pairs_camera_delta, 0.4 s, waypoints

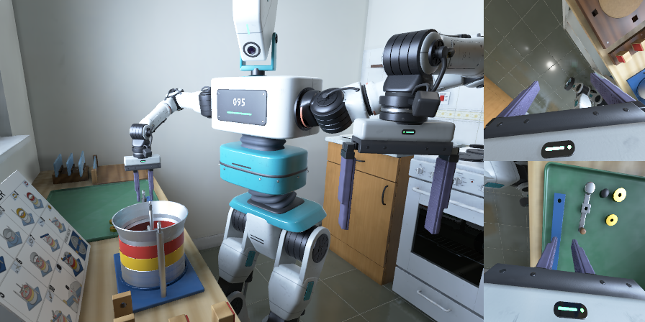R -381 143 1148, -1 97 23, -92 8 -39, 36. L 238 100 476, -1 97 24, -100 -3 8, 128. Base. Camera 484, 1 -97 -24

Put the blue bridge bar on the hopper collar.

R: position x=+13 y=+8 z=+26 rotation rx=+0.4 ry=+0.0 rz=-0.2 | L: position x=+0 y=+0 z=+0 rotation rx=+0.0 ry=+0.6 rz=+0.2
